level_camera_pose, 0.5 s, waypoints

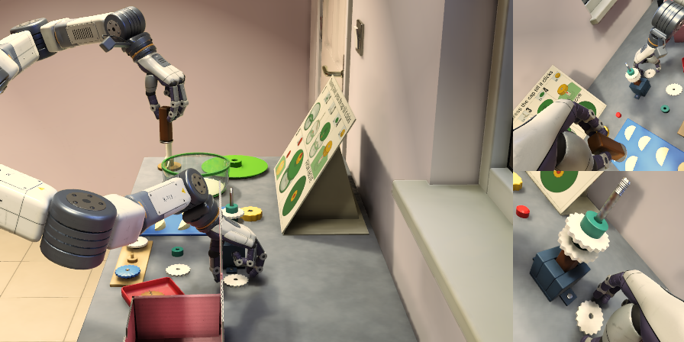R -42 713 1381, 0 100 0, 93 0 36, 55, tips 15 12 124, 24 82 126, 7 82 126, -10 40 66, -21 39 59. L -206 470 1689, 0 100 0, -92 0 40, 18, tips 15 -30 124, 24 -63 125, 6 -64 125, -10 -43 56, -22 -42 51. Base. Camera 736, 0 34 94, 100 0 0
R489678595500600500593500536055t500500500i500500500m500500500r500500500l500500500 L448618672500600500408500540018t500500500i500500500m500500500r500500500l500500500 B500500500

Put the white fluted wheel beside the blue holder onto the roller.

R489680595500600500593500536045t500505500i500494500m500495500l500500501 L448617672500600500408500540003t502482494i498510496m500508497
